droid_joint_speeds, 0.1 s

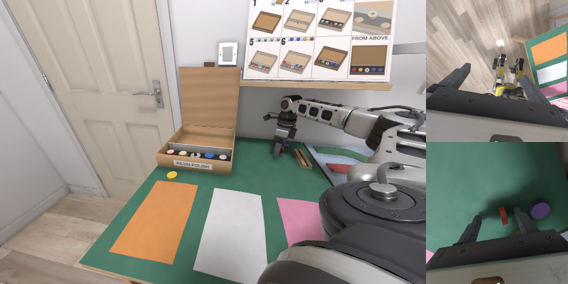R joints 65 96 -68 76 93 -88 -31, 306 -634 21, 0 0 -100, 21 -98 0, 72. L joints -10 146 46 86 147 -110 36, 329 234 379, 0 0 -100, 0 -100 0, 110. Torso joints 273. Base. Head -42 30. Camera 107 -61 371, 64 -58 -50, -67 -74 0

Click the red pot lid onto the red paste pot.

[0.01, 0.07, 0.03, 0.19, 0.01, -0.04, 0.13, 0.34, 0.00, 0.00, 0.00, 0.00, 0.00, 0.00, 0.00, 0.00, 0.000, 0.000, 0.000, 0.00, 0.00, 0.00]
